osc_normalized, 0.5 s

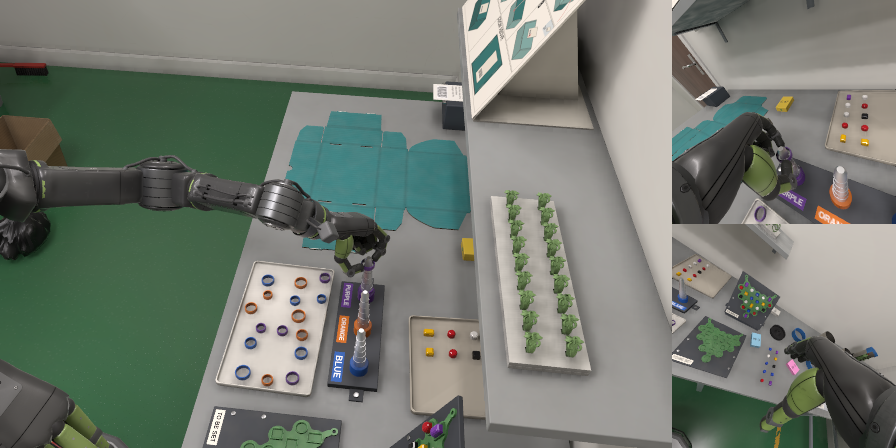R 445 -103 334, 0 0 -100, 100 0 0, 96, tips 15 -12 123, 21 106 124, 4 106 125, -13 107 122, -28 104 102. L 631 437 99, 36 -7 -93, -56 -82 -15, 11, tips 17 -28 107, 18 -64 108, 6 -44 69, -10 -41 60, -22 -40 55. Base. Camera 787 -288 913, -21 69 -69, 95 30 1

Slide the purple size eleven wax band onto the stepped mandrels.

[0.000, 0.000, 0.000, 0.000, 0.000, 0.000, -1.00, 0.000, 0.000, 0.000, 0.000, 0.000, 0.000, 0.000, 0.000, 0.000, 0.000, 0.000, 0.000, 0.000, 0.000, 0.000, -0.002, -0.003, -0.277, 0.000, 0.000, 0.000, 0.85, 0.000, 0.000, 0.000, 0.000, 0.000, 0.000, 0.000, 0.000, 0.000, 0.000, 0.000, 0.000, 0.000, 0.000, 0.000, 0.000, 0.000, 0.000]
